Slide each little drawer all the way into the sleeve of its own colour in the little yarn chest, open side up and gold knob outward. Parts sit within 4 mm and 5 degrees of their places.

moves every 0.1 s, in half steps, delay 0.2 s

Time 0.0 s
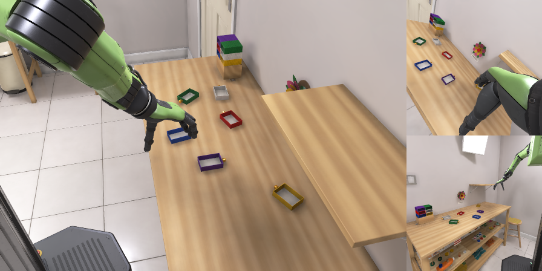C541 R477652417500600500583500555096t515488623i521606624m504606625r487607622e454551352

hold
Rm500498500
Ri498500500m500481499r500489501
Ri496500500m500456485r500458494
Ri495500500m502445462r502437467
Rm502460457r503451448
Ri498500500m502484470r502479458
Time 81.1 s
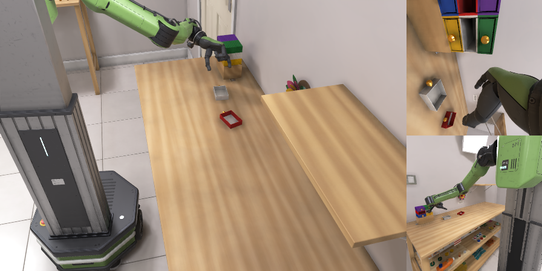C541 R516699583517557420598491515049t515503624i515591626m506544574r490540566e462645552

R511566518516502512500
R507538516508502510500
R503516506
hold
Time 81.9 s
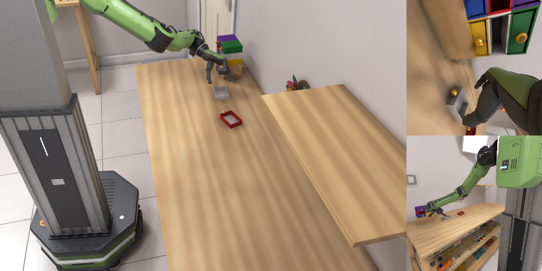C541 R517714586512567427599496513049t515503624i515591626m506544574r490540566e458650556

R500538504508498507500
R502534489t500505500i500497500
R503528483503500502500i500496500
R502520485t500505500
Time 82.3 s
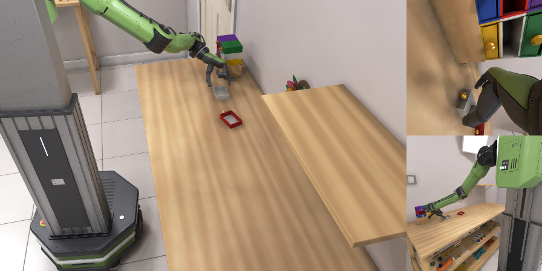C541 R517721587510571430599500514048t515504624i515590626m506544574r490540566e456652558

R502510492i500496500
Rt500503500i500498500
Rt501507500i501494500m500500497r500500497
Rt500505500i500495500m500499500r500500501
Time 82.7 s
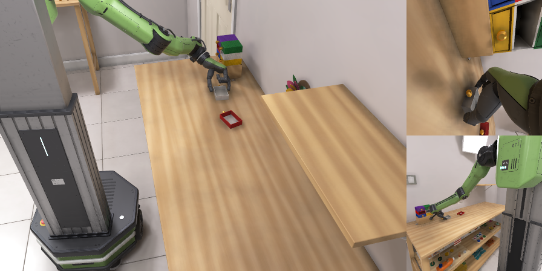C541 R518724585509572431599500514040t515509624i515585626m506544574r490540566e455653558

Rt500511500i500489500m500500501r500500501
Rt500501500i500498500
Rt501505500i501495500m500500498r500500498
R498496499i501495499m500500497r500500497
R497478501498500496500t500507499i500493499m500500497r500500497
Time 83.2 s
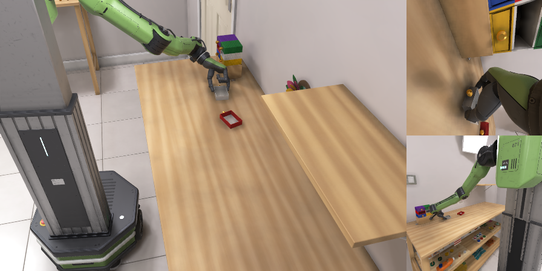C541 R518724585510572431599500514033t515514625i515581626m506543574r490540566e455653558

R497456501493500492500t500508499i500493499m500500497r500500497
R500448500492500490500m500500497r500500497
R498454499492502493500i500493499m500500497r500500497
R499470502m500500497r500501497
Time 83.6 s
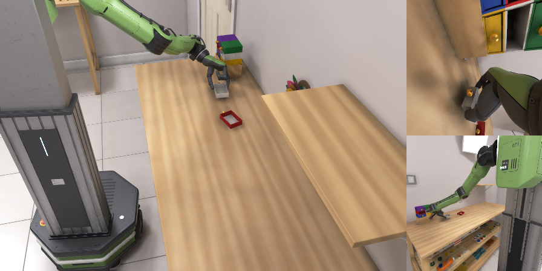C541 R517718585512569429599497514032t515515624i515580625m506543570r490540562e458651556

R499488502498500499500
Ri501493500m500500497
R499500497m500501498r500501499
B499500501
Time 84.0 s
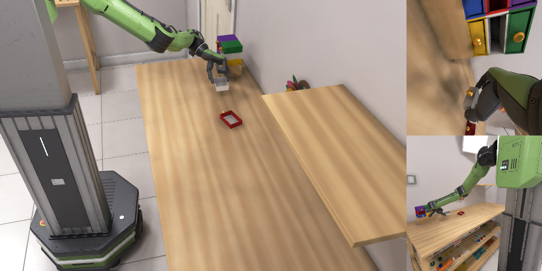C541 R517713585514567427599494514031t515515624i515579625m506543567r490541558e459649555

B492500504
B478500511
B463499520
B451499527
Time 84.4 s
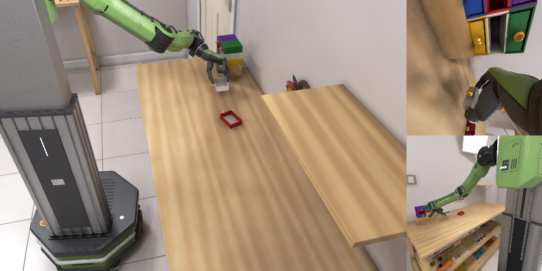C541 R517713584514567427599494514032t515515624i515579626m506544565r490542558e459649553

R499496495 B444499529
B441498530
B443498531
B451499526
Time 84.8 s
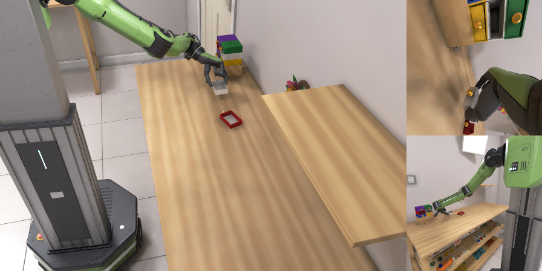C541 R514713575520567428597494522032t515515624i515579626m506544565r490542558e458649539

B463499518
R501502503 B477500512
R500502504
hold
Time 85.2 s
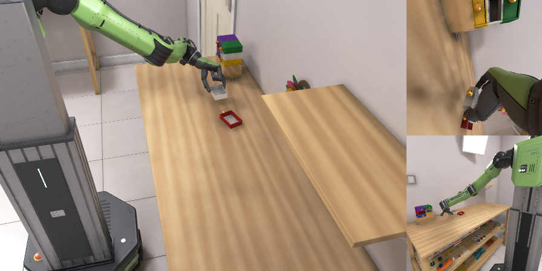C541 R512713567525567430596494529032t515515624i515579626m506544565r490542558e459649529

hold
hold
hold
hold
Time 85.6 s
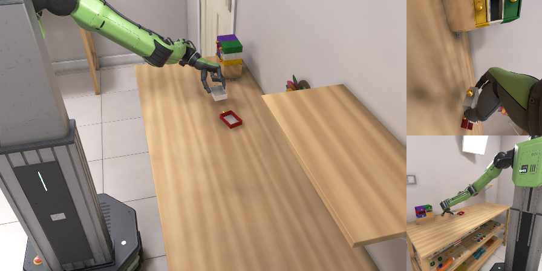C541 R512713568525567430595494529032t515515624i515579626m506544565r490542558e459649529

hold
hold
hold
hold
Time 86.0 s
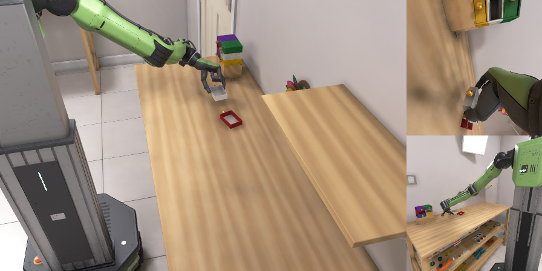C541 R512713567525567430595494529032t515515624i515579626m506544565r490542558e459649529

R489494515501484503500
R476488533501466503500
R466480547501450505500
R459476555503440506500
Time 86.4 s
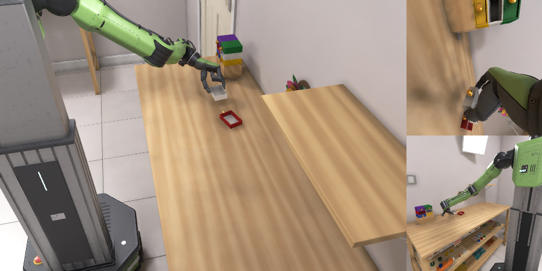C541 R511712570530567432593495537032t515515624i515579626m506544565r490542558e461649526

R451472560503434506500
R449468563502432504500
R448464565502432504500
R451462569502432504500
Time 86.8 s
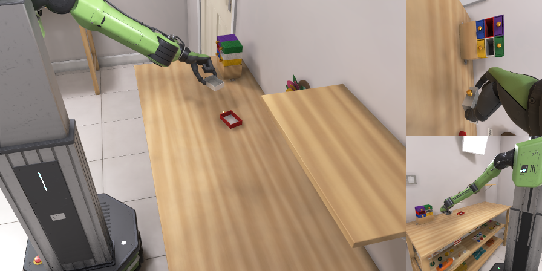C541 R503707582554570453568497573032t515515624i515579626m506544565r490542558e467641519

R458466573501432503500
R467472576501432503500
R486484575498434503500
R505494570498438503500
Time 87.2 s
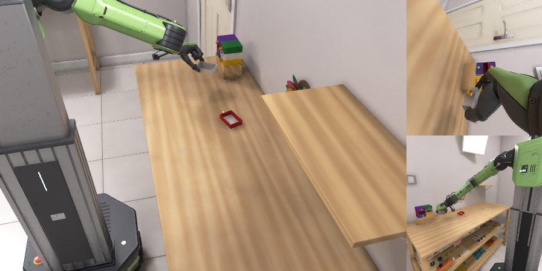C541 R494699598569571485524498597032t515515624i515579626m506544565r490542558e474627520

R524498551496452502500
R532498528496466500500
R524500514497482498500
Rt499507499
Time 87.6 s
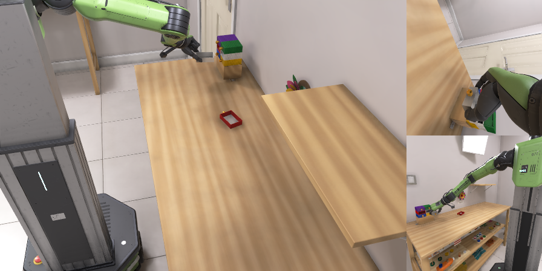C541 R496698612568572511484501599032t515515624i515579626m506544565r490542558e477618523

hold
hold
R514498504500500500500
R527498504501498498500
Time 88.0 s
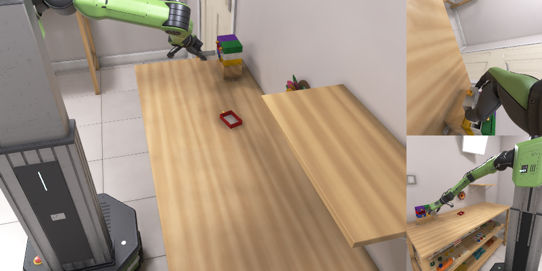C541 R498698613568572514478501598032t514515624i515579626m506544565r490542558e477618523

R526500506
R519500504
R512500503
R512500503501498498500
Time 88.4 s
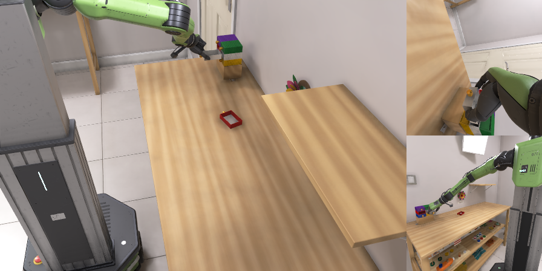C541 R503698614569571515477501597032t514515624i515579626m506544565r490542558e477619524

R512500503
R513500501
R508500502
hold
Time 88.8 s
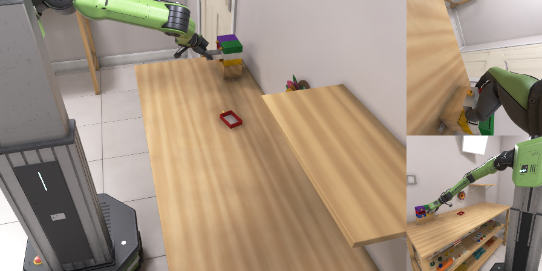C541 R506698614569571516477501597032t514515624i515579626m506544565r490542558e476620524

R500500500
Rt501507499
R502500501
R514500504501498498500
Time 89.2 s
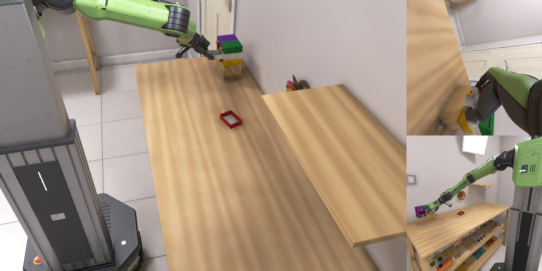C541 R506698615569571516477501597032t514515624i515579626m506544565r490542558e476620523

R526502506502496497500
R531504506501496494500
R529504505501496494500t501505500i500495500
R519500504t500502500i500498500
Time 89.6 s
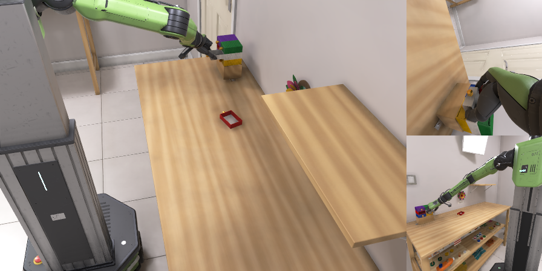C541 R511698615570569518475500597032t514515624i515579626m506544565r490542558e475623523

Rt500499500i500501500
R500500500t500498500i500502500
Rt500497500i500503500
Rt500496500i500504500
